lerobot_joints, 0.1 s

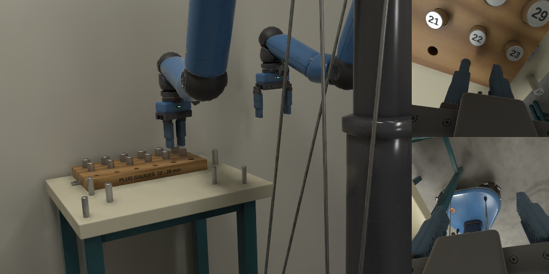R joints -4 17 96 0 -113 4, 526 -182 140, 0 0 -100, 0 -100 0, 94. L joints -9 20 81 0 -101 23, 551 141 81, 0 1 -100, 24 -97 -1, 29. Torso joints 807. Base. Camera -715 649 358, 89 -42 -19, -44 -90 -5
{"right_j1.pos": -4.3, "right_j2.pos": 16.7, "right_j3.pos": 96.1, "right_j4.pos": 0.0, "right_j5.pos": -112.8, "right_j6.pos": 4.3, "right_grip.pos": 100, "left_j1.pos": -9.2, "left_j2.pos": 19.8, "left_j3.pos": 80.8, "left_j4.pos": -0.4, "left_j5.pos": -100.6, "left_j6.pos": 22.8, "left_grip.pos": 31, "t1.pos": 807.4, "forward.pos": 0.0, "left.pos": 0.0, "turn_left.pos": 0.0}

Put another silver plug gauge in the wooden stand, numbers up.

{"right_j1.pos": -4.3, "right_j2.pos": 16.7, "right_j3.pos": 96.1, "right_j4.pos": 0.0, "right_j5.pos": -112.8, "right_j6.pos": 4.3, "right_grip.pos": 100, "left_j1.pos": -15.2, "left_j2.pos": 20.5, "left_j3.pos": 79.7, "left_j4.pos": -0.1, "left_j5.pos": -99.8, "left_j6.pos": 26.4, "left_grip.pos": 31, "t1.pos": 807.4, "forward.pos": 0.0, "left.pos": 0.0, "turn_left.pos": 0.0}
